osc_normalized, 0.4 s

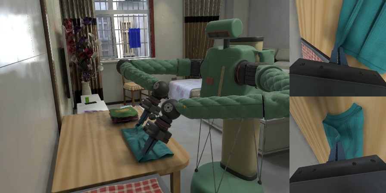R 720 -5 67, 56 -15 -82, -79 21 -58, 3. L 855 252 42, 56 -15 -81, -79 21 -58, 4. Camera 1297 999 493, -50 -83 -24, -85 53 -5

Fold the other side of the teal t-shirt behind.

[-0.088, 0.025, -0.125, -0.023, -0.088, 0.000, 1.00, -0.033, 0.006, -0.036, -0.024, -0.092, 0.001, 0.89]
